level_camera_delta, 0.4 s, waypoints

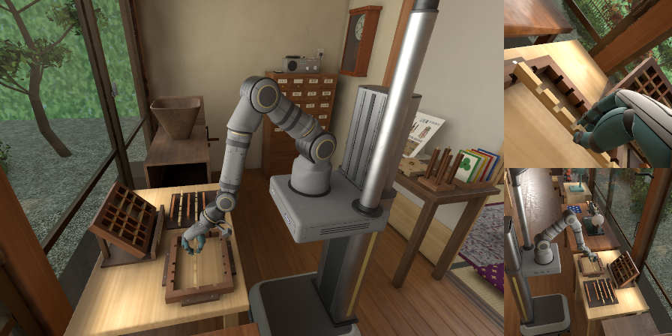R -172 596 577, -3 100 5, -97 -2 -22, 6, tips 13 29 104, 18 47 105, 3 47 106. Base. Camera 649, 1 45 89, 100 -2 0

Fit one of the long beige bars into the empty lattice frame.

R502502499501501499496t500502499i500499500m500499499 B500500500
